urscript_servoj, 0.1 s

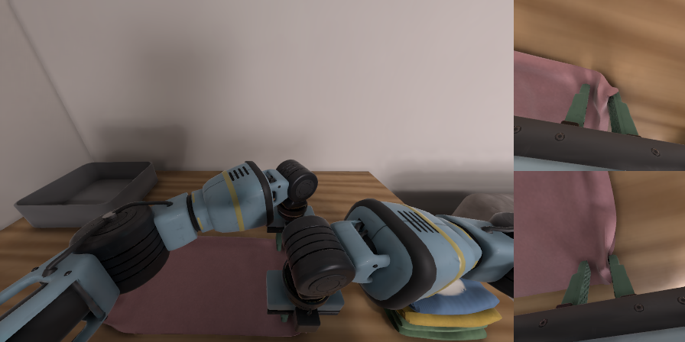R joints 119 27 -84 126 82 -96 98, 398 -72 775, 7 0 -100, -1 -100 0, 27. L joints 119 -5 -80 65 80 -97 69, 550 -79 774, -2 1 -100, -1 -100 -1, 28. Torso joints 254. Base. Head 0 30. Camera 249 0 1179, 87 0 -50, 0 -100 0
servoj([2.0775, 0.4794, -1.4735, 2.1978, 1.4325, -1.6764, 1.7123]) # right
rq_move(191) # right
servoj([2.0791, -0.0846, -1.4050, 1.1389, 1.3996, -1.6929, 1.1998]) # left
rq_move(191) # left
set_torso([0.254])
set_base([0.000, 0.000, 0.0000])
set_head([-0.0003, 0.5232])

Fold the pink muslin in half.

servoj([2.0725, 0.4726, -1.4784, 2.1954, 1.4214, -1.6717, 1.7167]) # right
rq_move(203) # right
servoj([2.0743, -0.0773, -1.4067, 1.1443, 1.3975, -1.6913, 1.1983]) # left
rq_move(202) # left
